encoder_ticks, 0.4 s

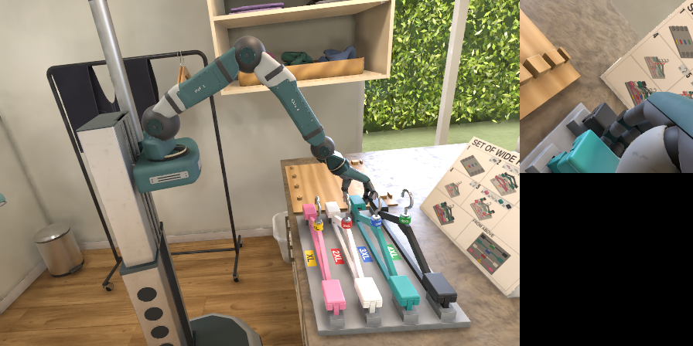R joints 17 54 97 -9 -6, 652 -164 92, 0 -7 -100, 98 -20 1, 40, tips 16 19 124, 21 73 126, 4 75 125. Torso joints 852. Base. Camera 169 -946 603, 18 90 -39, 97 -24 -10
2236,2664,3155,1944,1979,40,16,19,124,21,73,126,4,75,125,852,0,0,2048

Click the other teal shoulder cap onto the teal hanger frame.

2236,2671,3157,1935,1979,25,16,24,124,20,67,125,4,75,125,852,0,0,2048
